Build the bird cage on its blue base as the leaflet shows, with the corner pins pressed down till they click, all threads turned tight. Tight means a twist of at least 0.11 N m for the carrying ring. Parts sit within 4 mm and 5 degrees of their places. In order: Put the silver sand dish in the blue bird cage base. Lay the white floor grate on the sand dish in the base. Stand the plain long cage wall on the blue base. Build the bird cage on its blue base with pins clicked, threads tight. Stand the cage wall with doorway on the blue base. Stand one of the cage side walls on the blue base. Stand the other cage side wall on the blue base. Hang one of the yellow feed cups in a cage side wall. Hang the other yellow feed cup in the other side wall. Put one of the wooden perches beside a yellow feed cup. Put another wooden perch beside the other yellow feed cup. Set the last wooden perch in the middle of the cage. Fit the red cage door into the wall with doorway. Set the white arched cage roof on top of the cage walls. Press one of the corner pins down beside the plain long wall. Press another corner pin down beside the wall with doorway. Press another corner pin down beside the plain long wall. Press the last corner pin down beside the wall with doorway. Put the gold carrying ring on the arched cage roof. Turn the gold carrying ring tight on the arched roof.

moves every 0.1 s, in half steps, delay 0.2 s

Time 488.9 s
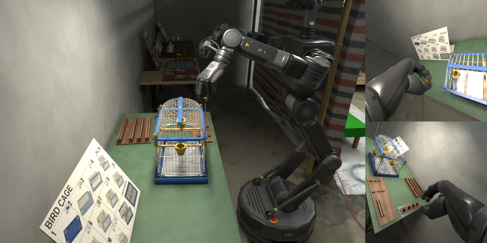C526 R532592678474594477429465439017t515531624i524563625m507563625r490541565l479539560e627577740 L519589481498600502573500569007t515464625i524442625m506441625r490457556l478458551e612566481

L503608499
L503600499
L504566501
L502526501
L502500501
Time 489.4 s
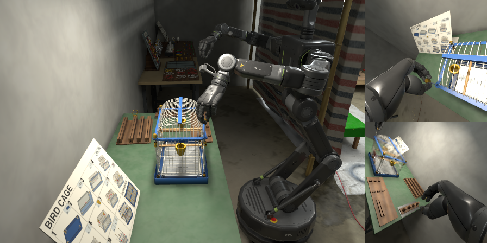C526 R532592678474594477429465439017t515531624i524563625m507563625r490541565l479539560e627578740 L519615481499600500567501574007t515464625i524442625m506441625r490457556l478458551e614574480

hold
hold
hold
hold
L502510501
L502522501
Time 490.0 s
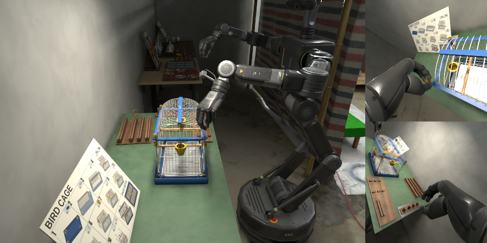C526 R532592678474594477429465439017t515531624i524563625m507563625r490541565l479539560e627577740 L519616482498600500567501574007t515464625i524442625m506441625r490457556l478458551e614574480

L502530501
L503530499
L502530501
L502528501
L502518501
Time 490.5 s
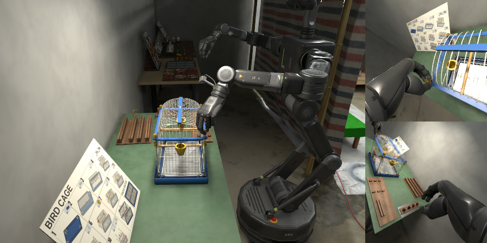C526 R532592678474594477429465439017t515531624i524563625m507563625r490541565l479539560e627577740 L519623481498600500567501574007t515464625i524442625m506441625r490457556l478458551e614576479

L502506501
hold
hold
L502506501e503494499
L502510501
L502514501
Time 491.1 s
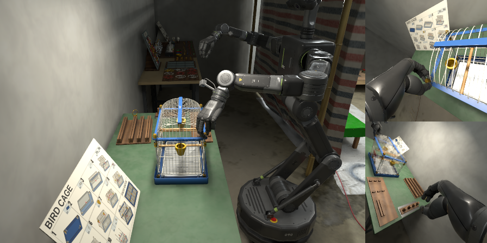C526 R533592678474594477429465439017t515531624i524563625m507563625r490541565l479539560e627577740 L519626481498600500567501574007t515464625i524443625m506441625r490457556l478458551e614577479

L502518501
L502518501
Lt503484494m500508497
L502508501
L502500501
L500492500
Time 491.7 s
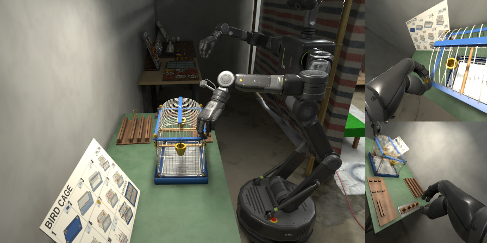C526 R533592679474594477429465439017t515531624i524563625m507563625r490541565l479539560e627577740 L519626481497600500567502574006t515463624i524443625m506441625r490457556l478458551e614576479

L500486500
L501486503
hold
hold
hold
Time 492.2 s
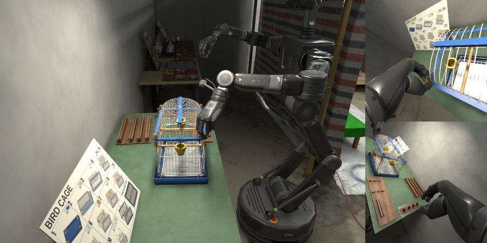C526 R532592678474594477429465439017t515531624i524563625m507563625r490541565l479539560e627577740 L519626481499600500567500574007t516464624i525442625m506441625r490457556l478458551e614576479

hold
Lt502488496i498506498m499506497
Lt500496499i499502499m500502499
Lt500501500i500499500m500499500
Lt500501500i500499500
Lt500502500i500498500m500499500
Lt500502500i500497500m500498500
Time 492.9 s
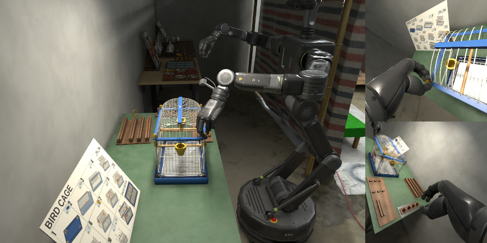C526 R533592678474594477429465439017t515531624i524563625m507563625r490541565l479539560e627577740 L519624481498600500567501574010t516465625i524441625m506439626r490457556l478458551e614576479

Lt500503500i500497500m500497499
hold
hold
Lt500501500m500501500r500500503l500501504
L503496499r500501504l500501503
L505478498r500502507l501502506
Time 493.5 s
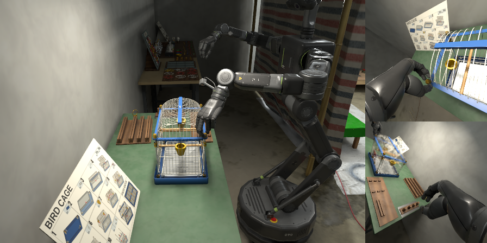C526 R532592679474594477429465439017t515531624i524563625m507563625r490541565l479539560e627577740 L519624482498600500567501574017t516468625i524438625m506436625r490457556l478458551e614576479

L507456494r500501504l500500503
L509428493r500499504l500500503
L511410494i499499500r500500502l500500502
L508400497r500500502
L505402498e493468506
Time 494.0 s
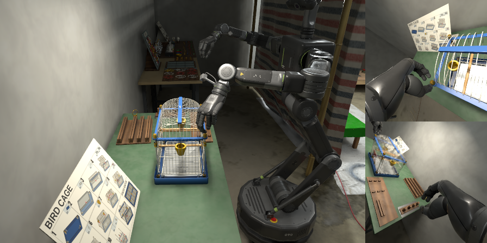C526 R532592678474594477429465439017t515531624i524563625m507563625r490541565l479539560e627577740 L520617481498600500567501574016t516469625i524438625m506437625r490459563l478460557e615574479

L504436501r500501501l501500501e496472505
L502472501r500501501e499490502
hold
Lr500500501l500501501
hold
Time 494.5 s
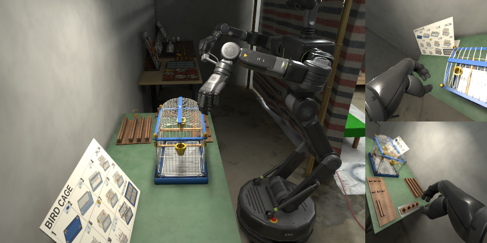C526 R532592679474594477429465439017t515531624i524563625m507563625r490541565l479539560e627577740 L521599480498600501567501574017t516469625i523437625m506437625r490460565l479460559e614569480

hold
hold
B501499499
B505494495
L502498501 B512487489
L498498506500500500500 B518481483
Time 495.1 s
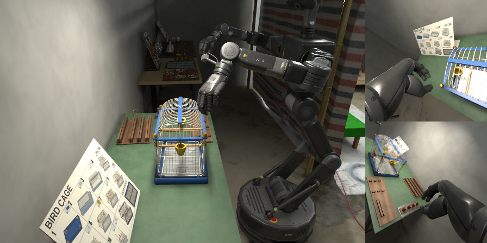C526 R533592679473594478428465439017t515531624i524563625m507563625r490541565l479539560e627577742 L520600481498600501567501574017t516469625i523437625m506437625r490460566l478461560e612569481

B523475478
B528469473
B533463469
B537459465
B540455462
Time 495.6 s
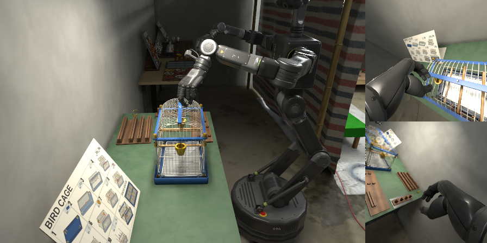C526 R526592705472594480423465446017t515531624i524563625m507563625r490541565l479539560e626577759 L496600509498600501574501567017t516469625i523437625m506437625r490460566l478461560e588569500

B542452459
B544449457
B545448456
B546448456
B545449456
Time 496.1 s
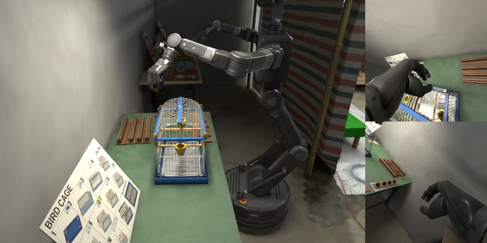C526 R520592752469594485416465459017t515531624i524563625m507563625r490541565l479539560e627577789 L460600563499600501583500555017t516469625i523437625m506437625r490460566l478461560e550569539

B544449457
B542452459
B540455462
B536459465
B532463468
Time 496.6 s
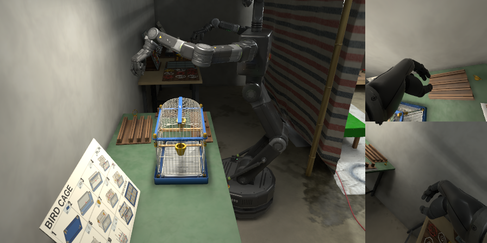C526 R522592800467594490410465473017t515531624i524563625m507563625r490541565l479539560e634577818 L432600623499600501591501541017t516469625i523437625m506437625r490460566l478461560e518569584

B528468472
B524474478
B518481484
B512487489
B506493494
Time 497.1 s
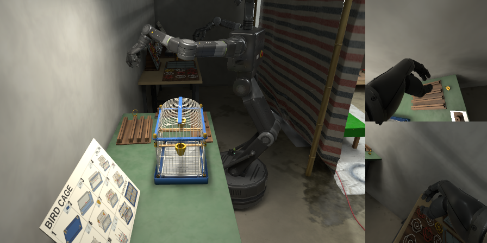C526 R528593829466594493408465482017t515531624i524563625m507563625r490541565l479539560e641577836 L421599661499600501595501532017t516469625i523437625m506437625r490460566l478461560e502569614

hold
hold
hold
hold
hold
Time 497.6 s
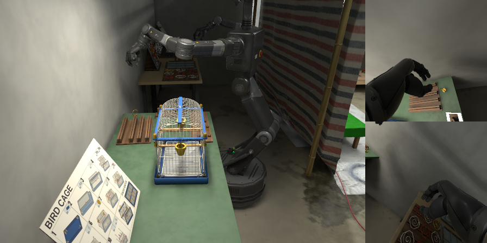C526 R529592830466594494408465482017t515531624i524563625m507563625r490541565l479539560e641577838 L420599664499600502595501531017t516469625i523437625m506437625r490460566l478461560e501569618

hold
hold
hold
L506502496500502500500
L519530495500514500500t499506500i500494500m500494500
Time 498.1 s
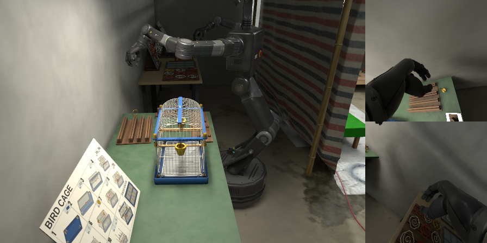C526 R528592831466594493408465482017t515531624i524563625m507563625r490541565l479539560e641577838 L420600664499600502595501531017t516469625i523437625m506437625r490460566l478461560e501569618

L535560492500528500500t499512500i500489500m500489500
L544578487500538500500t500516500i500484500m500484500
L544582485500540500500t500514500i500487500m500486500
L540580485500538500500
L531578486500538500500
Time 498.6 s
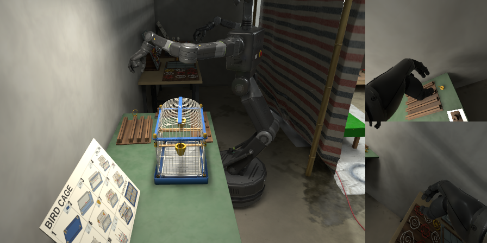C526 R528592831466594493408465482017t515531624i524563625m507563625r490541565l479539560e641577838 L427614662499600501600501509047t515484625i523422625m506422625r490460566l478461560e508574607

L519576484500538500500
L507576481500538500500
L492576477500538500500
L480576473500540500500
L468572471500538500500
